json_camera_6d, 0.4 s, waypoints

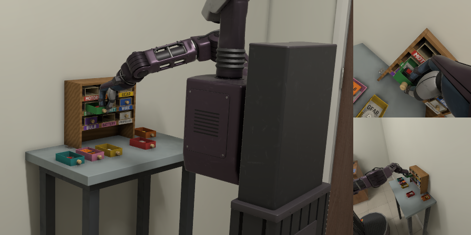R -225 -26 1616, -19 93 31, -74 -35 58, 0, tips 12 34 104, 21 44 106, 5 43 104, -8 35 47, -18 35 43. Base. Camera 1297, 5 -98 -20
{"arm": {"position": [-0.225, -0.026, 1.616], "rotation": [-0.644, 0.123, -0.755, -0.740, -0.347, 0.576], "gripper": 0.000, "thumb": [0.012, 0.034, 0.104], "index": [0.021, 0.044, 0.106], "middle": [0.005, 0.043, 0.104], "ring": [-0.008, 0.035, 0.047], "little": [-0.018, 0.035, 0.043]}, "base": [0.000, 0.000, 0.000]}

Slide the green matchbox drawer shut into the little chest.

{"arm": {"position": [-0.230, -0.030, 1.624], "rotation": [-0.646, 0.121, -0.754, -0.740, -0.343, 0.578], "gripper": 0.000, "thumb": [0.014, 0.048, 0.099], "index": [0.018, 0.036, 0.102], "middle": [0.005, 0.038, 0.102], "ring": [-0.008, 0.035, 0.048], "little": [-0.018, 0.035, 0.043]}, "base": [0.000, 0.000, 0.000]}
